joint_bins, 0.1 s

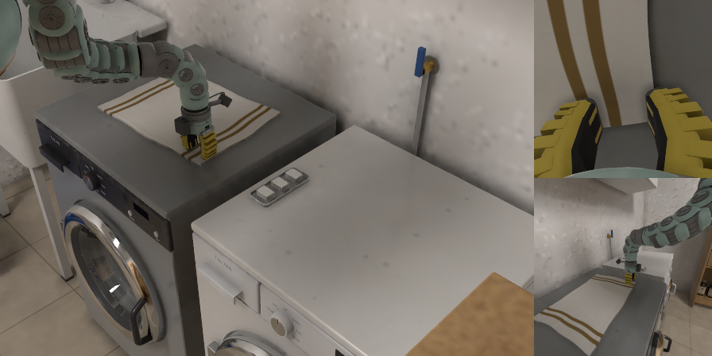R joints 33 0 -24 20 -48 -28 -31, 535 -2 29, 1 1 -100, 9 -100 -1, 37. Torso joints 803. Camera -248 -1064 958, 54 57 -62, 72 -69 -1

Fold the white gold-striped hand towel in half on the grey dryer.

129 128 128 127 129 129 129 104 128
